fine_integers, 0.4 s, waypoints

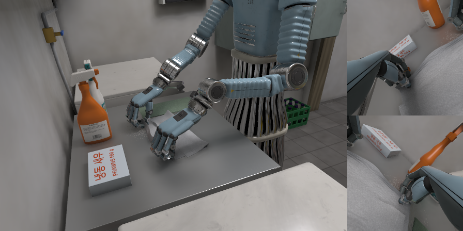R 596 75 18, 0 0 -100, 98 21 0, 3, tips 16 72 127, 25 92 128, 7 92 127, -11 91 123, -28 93 106. L 559 293 17, 0 0 -100, -99 -11 0, 3, tips 16 -75 128, 26 -93 128, 7 -95 128, -11 -91 123, -28 -94 106. Camera 708 889 479, -25 -84 -47, -94 33 -8
59634,7508,1763,-19682,-24479,-36,315,1580,7244,12728,2473,9235,12790,668,9183,12747,-1097,9122,12266,-2761,9335,10641,55937,29323,1712,-23376,20913,1,254,1553,-7476,12755,2565,-9301,12783,688,-9459,12839,-1097,-9121,12278,-2776,-9351,10620

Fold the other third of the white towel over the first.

59570,7492,1485,-19685,-24476,11,0,1781,8739,12012,2179,8081,12343,576,8622,12547,-1098,9082,12268,-2748,9290,10635,55867,29347,1433,-23404,20927,25,0,1757,-9688,11994,2231,-8316,12429,588,-8786,12562,-1098,-9062,12279,-2774,-9290,10615
